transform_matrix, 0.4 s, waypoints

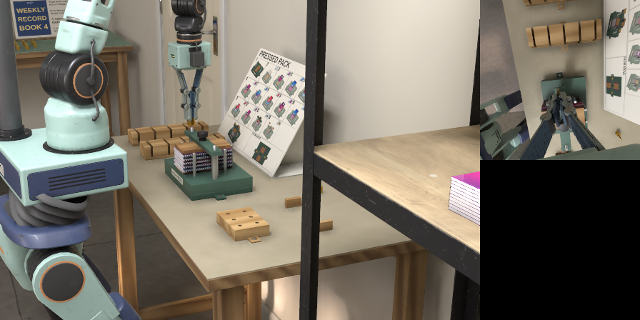R 394 204 166, 0 0 -100, 100 3 0, 3. Camera -421 -1491 662, 47 82 -32, 87 -49 0
matrix: -0.032 0.999 -0.004 0.394 0.999 0.032 0.004 0.204 0.004 -0.004 -1.000 0.166; gripper: 0.003

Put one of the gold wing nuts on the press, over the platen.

matrix: -0.031 1.000 -0.004 0.393 1.000 0.031 0.004 0.200 0.004 -0.004 -1.000 0.158; gripper: 0.000
